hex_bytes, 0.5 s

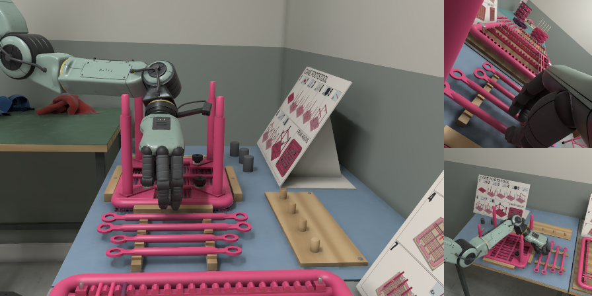R -89 313 768, 2 98 -20, 10 -20 -98, 18, tips 20 38 149, 30 74 150, 8 75 150, -13 49 80. Base. Camera 372, 1 27 96, 100 -3 0

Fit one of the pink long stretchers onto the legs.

7FA7EA8757F080380ED7F800800800800800800800800800800800800800800800
